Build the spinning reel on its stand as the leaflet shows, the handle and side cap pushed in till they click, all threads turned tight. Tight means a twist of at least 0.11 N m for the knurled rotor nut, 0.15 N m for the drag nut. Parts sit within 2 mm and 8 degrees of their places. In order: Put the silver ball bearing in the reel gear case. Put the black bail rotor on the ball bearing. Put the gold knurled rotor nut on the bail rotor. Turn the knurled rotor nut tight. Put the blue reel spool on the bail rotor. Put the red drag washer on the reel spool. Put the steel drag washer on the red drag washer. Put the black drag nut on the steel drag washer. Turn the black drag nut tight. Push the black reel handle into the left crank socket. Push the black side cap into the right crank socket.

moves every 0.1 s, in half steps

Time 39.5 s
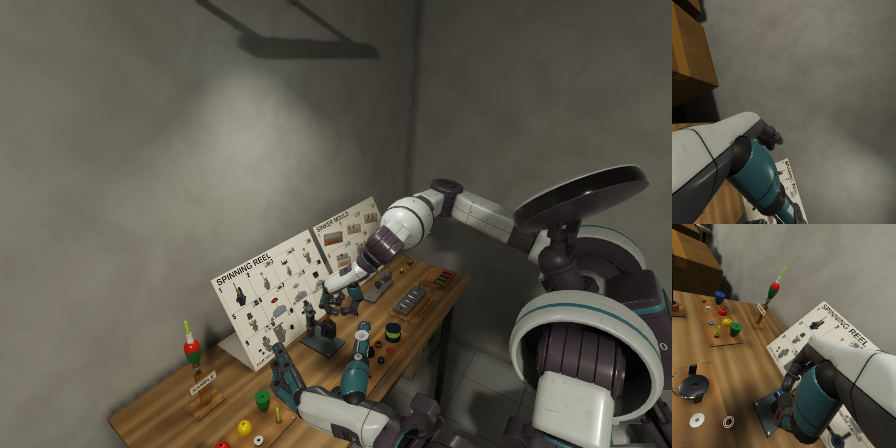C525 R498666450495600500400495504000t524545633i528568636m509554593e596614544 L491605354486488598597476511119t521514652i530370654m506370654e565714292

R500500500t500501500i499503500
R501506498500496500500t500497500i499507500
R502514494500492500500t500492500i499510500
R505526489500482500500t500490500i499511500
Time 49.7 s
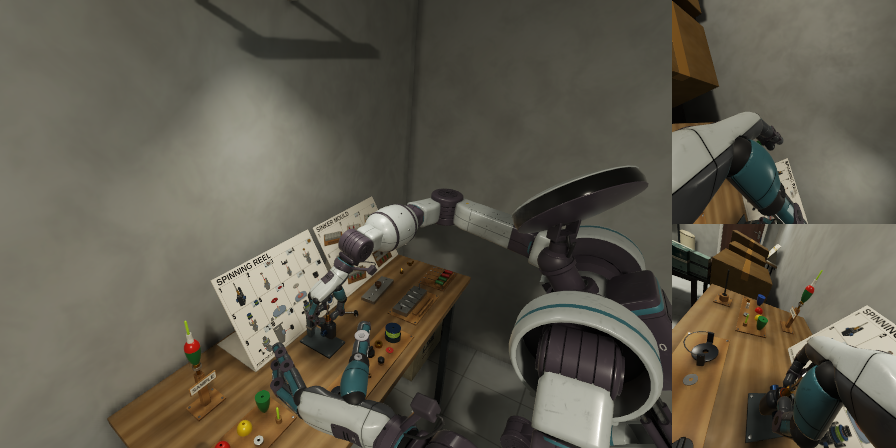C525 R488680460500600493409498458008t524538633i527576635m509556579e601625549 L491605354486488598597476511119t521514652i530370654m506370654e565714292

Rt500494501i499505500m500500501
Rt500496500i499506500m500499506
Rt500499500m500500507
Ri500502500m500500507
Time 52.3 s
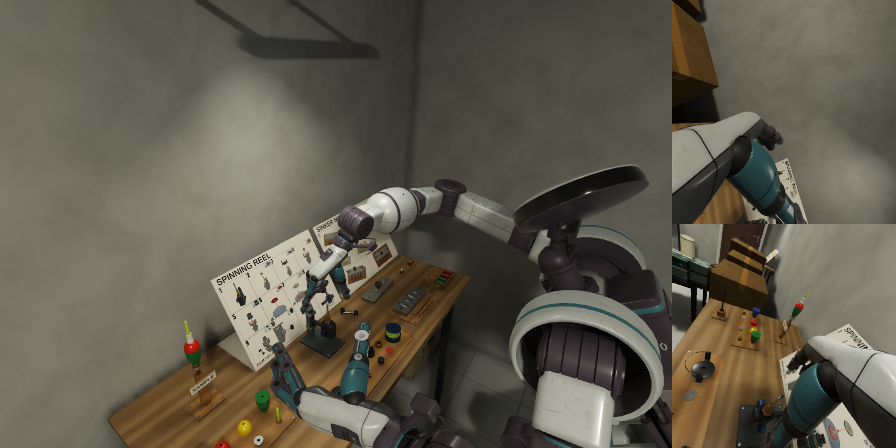C525 R488661460500600493409497458084t522488652i522629653m509554593e601615548 L491605354486488598597476511119t521514652i530370654m506370654e565714292

R501500498t500504501i500498501
R502504489502500501500t500509501i500495502
R505510477505498503500t500511501i500492502
R509518456512492508500t500510500i500490501
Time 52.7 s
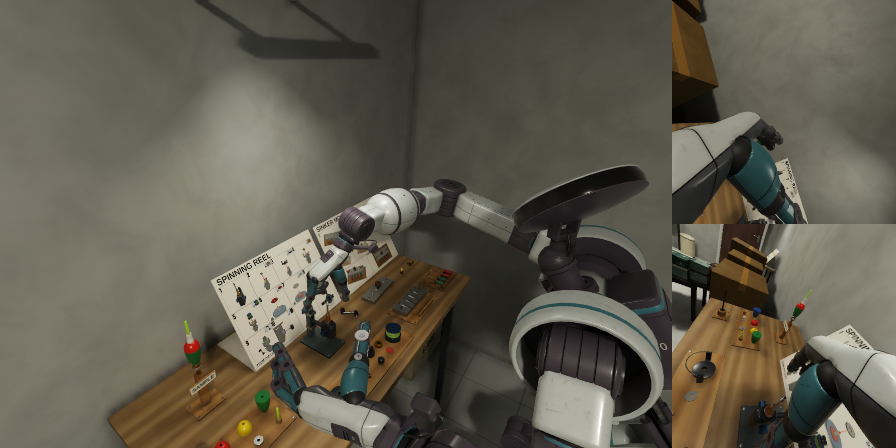C525 R489662458499600495409497458073t522496653i522623655m509554593e600615547 L491605355486488598597476511119t521514652i530370654m506370654e565714292

R514522438521486516500t500504500i500491500
R517524425528482520500t500504500i500493499e472476473
R519524422528480523500t500504500i500502500e470472469
R519524422528480523500t500509500i500499500m500500497e464472463
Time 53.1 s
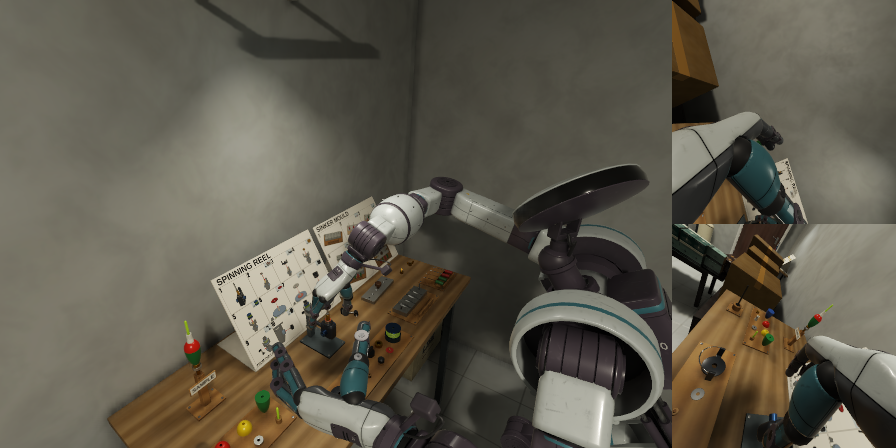C525 R491666445487599510415494447062t522502653i522614655m509554593e595611542 L491605354486488598597476511119t521514652i530370654m506370654e565714293

R519530422529480521500t500501500m500500501
R519526422531480522500t500501500i500498500m500500501
R519530422529480521500t500497500i500502500
R520532425528480523500t500499500e453492447
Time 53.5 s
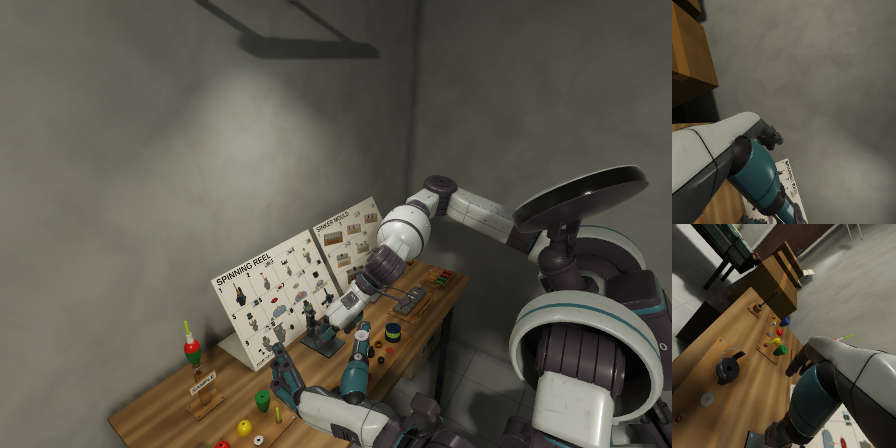C525 R494672430469591527424494435059t522505653i522614655m509554593e587608533 L491605354486488598597476511119t521514652i530370654m506370654e565714292

R519534426528480523500t500503500i500497500m500500499e453492444
R517538428530480524500t500507500i500492500m500499496e452494441
R516540430529480521500i500493500
R515546443524482518500t500496500i500501500m500500502
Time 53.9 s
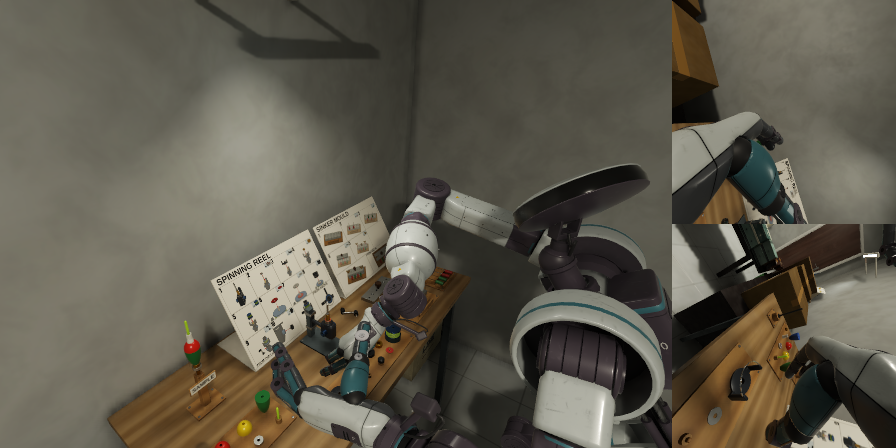C525 R497679416451578539435497424050t522510653i522608655m509554590e577607521 L491606354486488598596476511119t521514652i530370654m506370654e565714293

R510542459519486515500m500501503
R507536478
R504526490505498503500
R501512498
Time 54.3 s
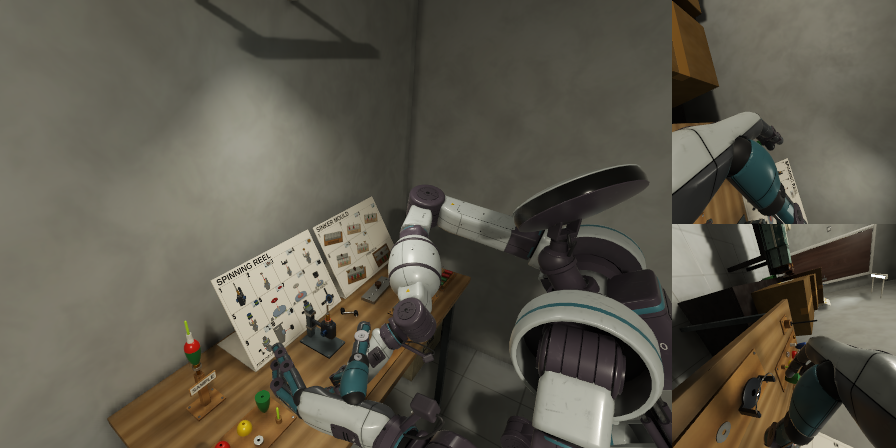C525 R498686411444571543439500420059t522504653i522612655m509554593e572611515 L491605354486488598597476511119t521514652i530370654m506370654e565714293

hold
hold
hold
R500506500
R500512500e498500496
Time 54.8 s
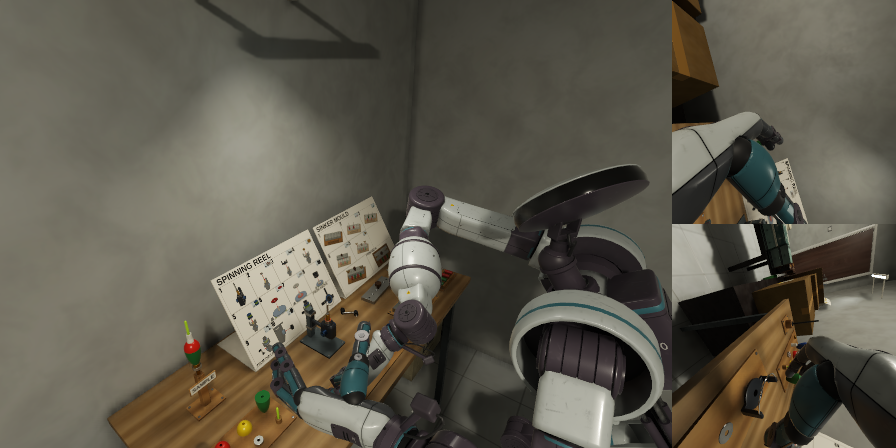C525 R498687410444571543439500420059t522504653i522612655m509554593e572612515 L491605354486488598597476511119t521514652i530370654m506370654e565714293

R498524499500502500500
R498530499500504500500
R501532498
R500528500
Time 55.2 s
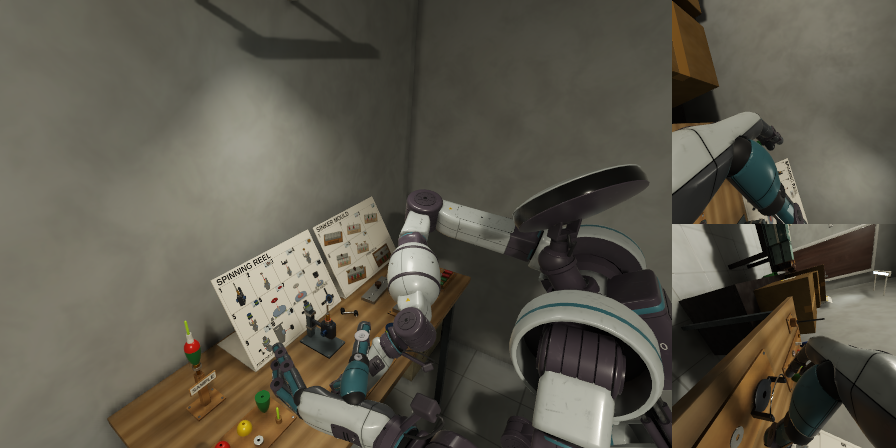C525 R498692410445571544438500422059t522504653i522612655m509554593e571615514 L491605354486488598596476511119t521514652i530370654m506370654e565714293

R500520500
R500514500
R500508500
hold
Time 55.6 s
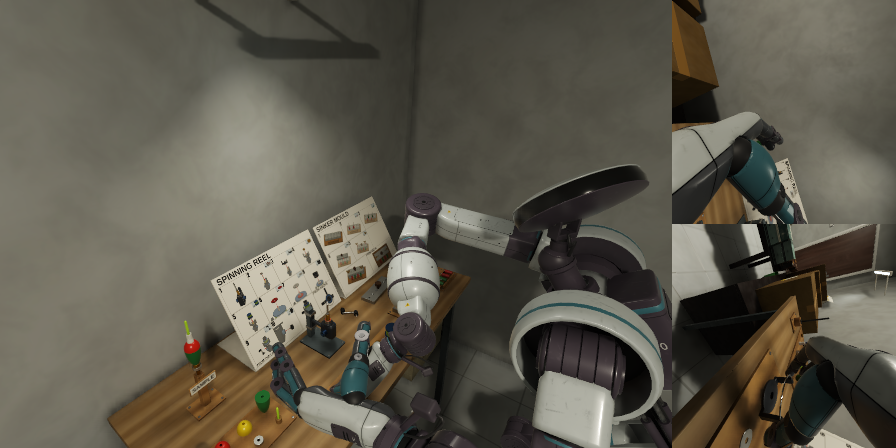C525 R498695410445571544438500422059t522504653i522612655m509554593e570618514 L491605354486488598597476511119t521514652i530370654m506370654e565714293

hold
Rt500501500i500501500
Rt500504500i500498500
hold
Rt500504500
Rt500504500i500498500
hold
Rt500504500i500498500
Rt500504500i500498500
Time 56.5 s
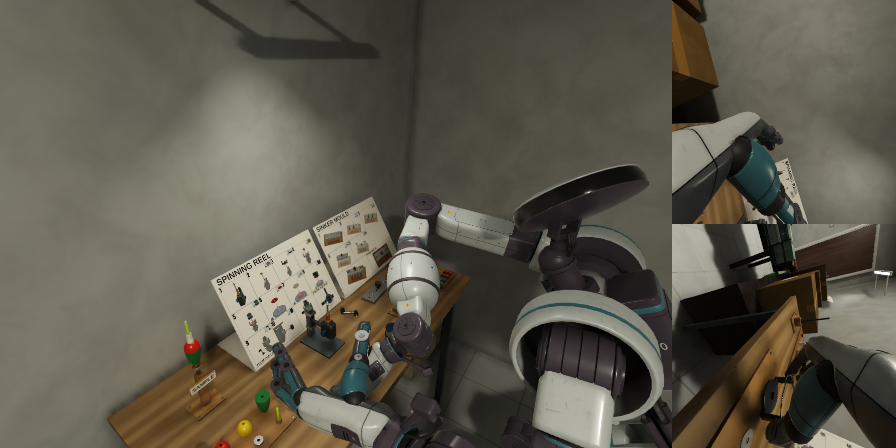C525 R498696410444571544438500421050t522511653i522608655m509554593e570618514 L491605354486488598597476511119t521514652i530370654m506370654e565714293

hold
Rt500504500i500498500
Ri500498500
Rt500503500
Rt500501500i500499500
Rt500505500i500495500m500500497
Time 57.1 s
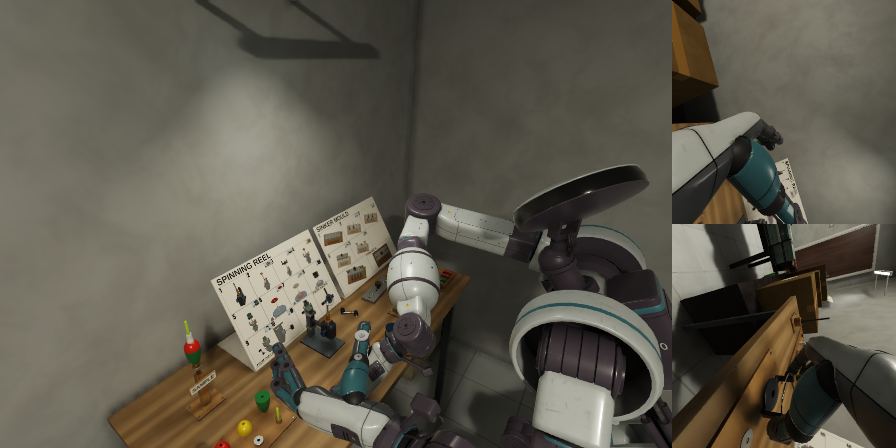C525 R498696410444571544438500421046t522514653i522607655m509555593e570618514 L491605354486488598597476511119t521514652i530370654m506370654e565714293

Rt500510499i500490500m500499496
Rt500511499i501490500m500500496
Rt500512499i501489500m500500496
Ri501488499m500500496
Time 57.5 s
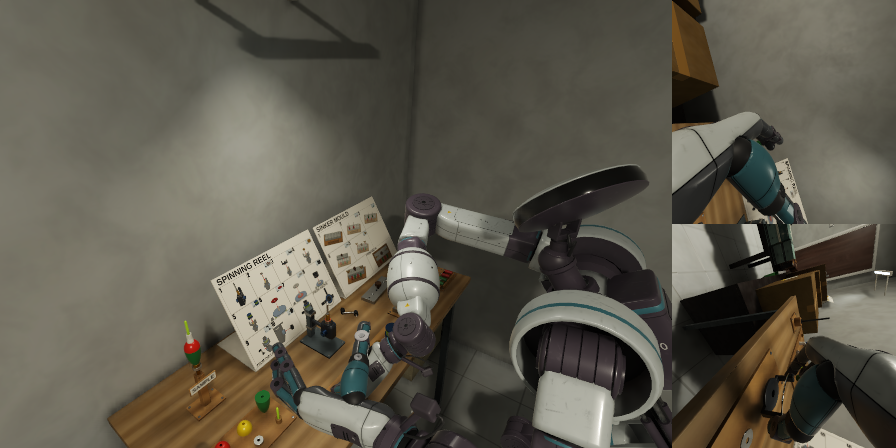C525 R498696410445571544438500421043t521516653i522606655m509554587e570618514 L491605354486488598597476511119t521514652i530370654m506370654e565714293

Rm500500496
Rm500500496
Ri501489500m500500496
hold
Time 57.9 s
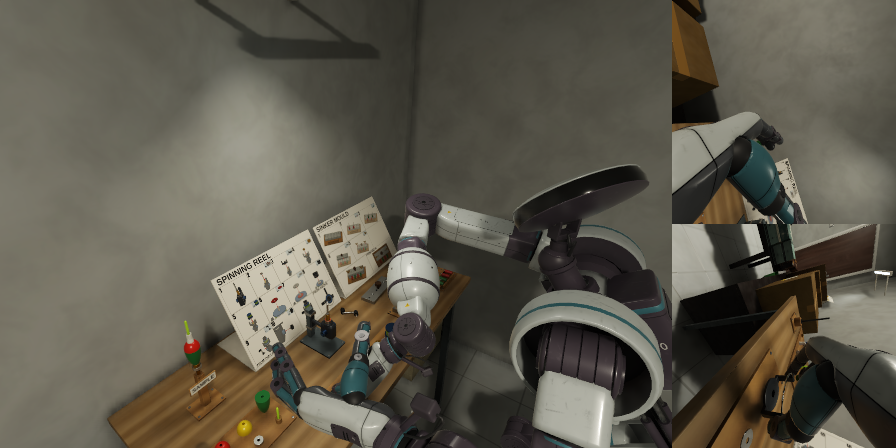C525 R498696410445571544438500421043t521516653i522605655m509554582e570618514 L491605354486488598597476511119t521514652i530370654m506370654e565714293

R500494500m500501497
R500484500e503482502
R500464507e508470505
R498444518e519454519
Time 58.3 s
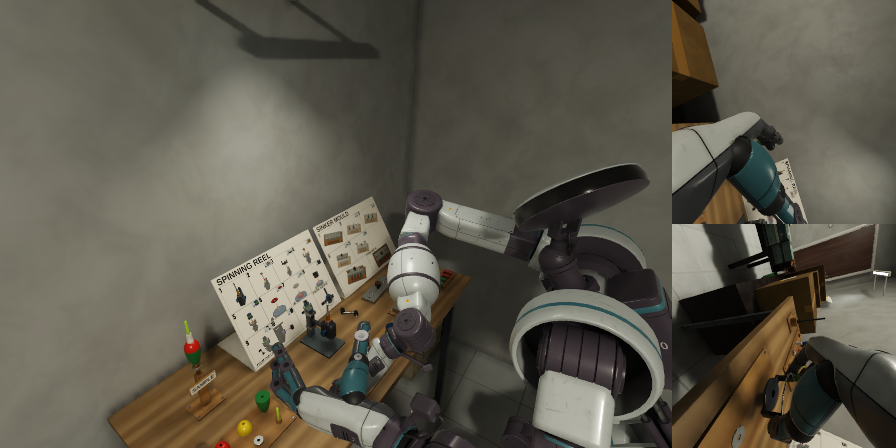C525 R498691411444571544438500421044t521516653i522605655m509555580e571615514 L491605354486488598597476511119t521514652i530370654m506370654e565714293

R495428537e532448532 Le496502500
R491414556e546434546
R487410572e557438555
R487410580e563440557
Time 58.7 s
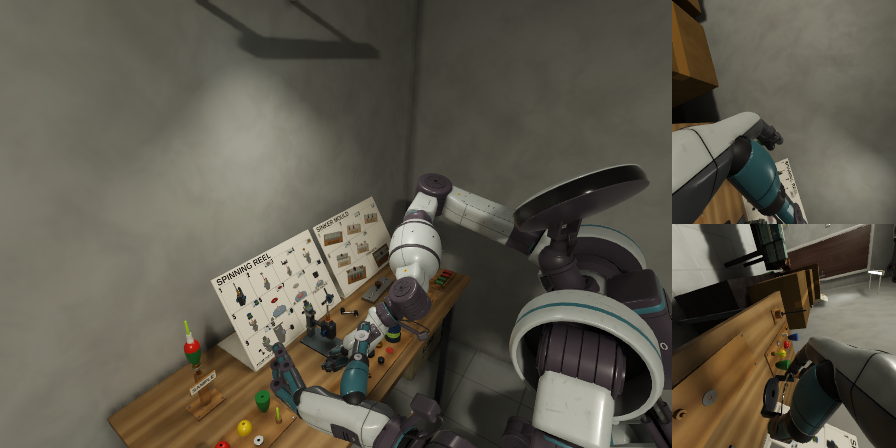C525 R496674423444571544438500421044t521516653i522605655m509555580e579603523 L491605354486488598597476511119t521514652i530370654m506370654e565714293

R487416584e569442559
R486418586e570448554
R484424587e571454552
R485428590e571458548
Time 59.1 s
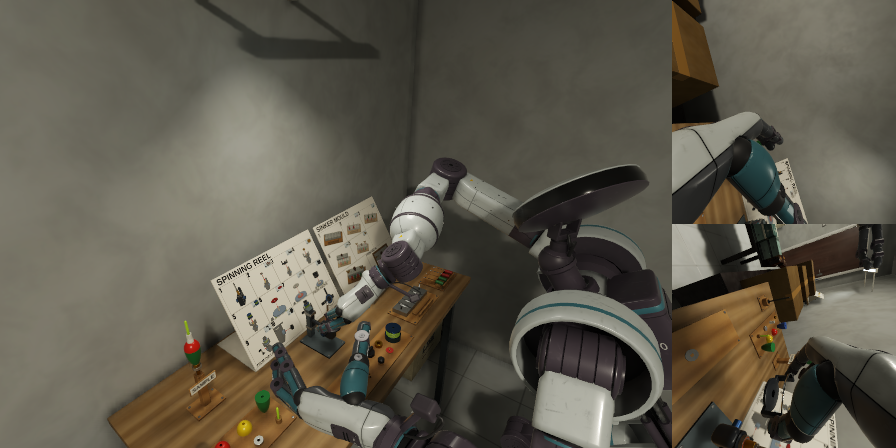C525 R493658440444571543438500421044t521516653i522605655m509555580e593593534 L491605354486488598597476511119t521514652i530370654m506370654e565714293

R484438587500498500500e569464544
R487450580
R489466566
R490488553
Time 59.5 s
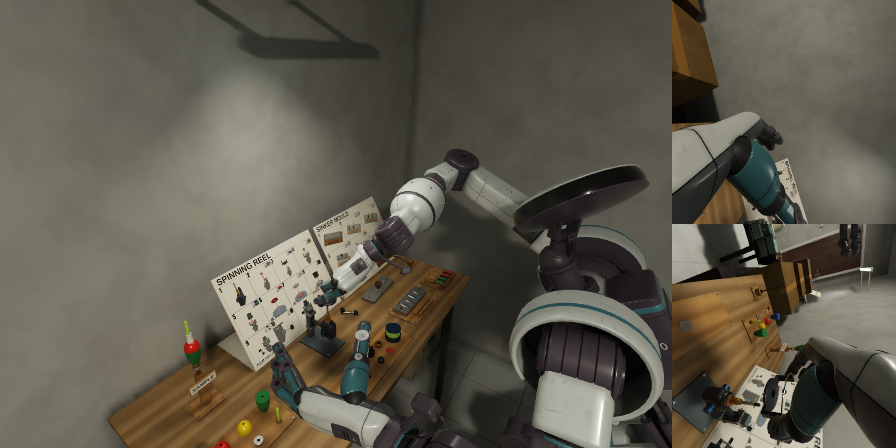C525 R491649455444571543439500420044t521516653i522605655m509555580e605588542 L491605354486488598597476511119t521514652i530370654m506370654e565714293

R493504533
R496514517
R500514504
hold
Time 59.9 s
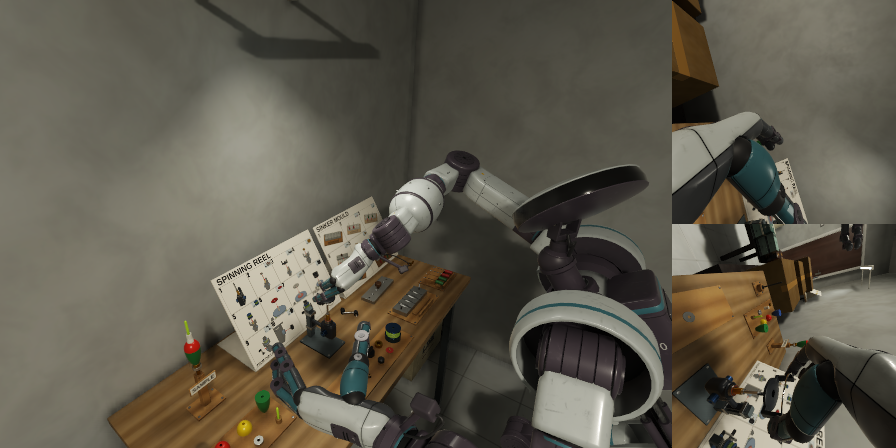C525 R490651459444571543439500421044t521516653i522605655m509555580e607590544 L491605354486488598596476511119t521514652i530370654m506370654e565714293

hold
hold
R502502501
R501506503
R501512503
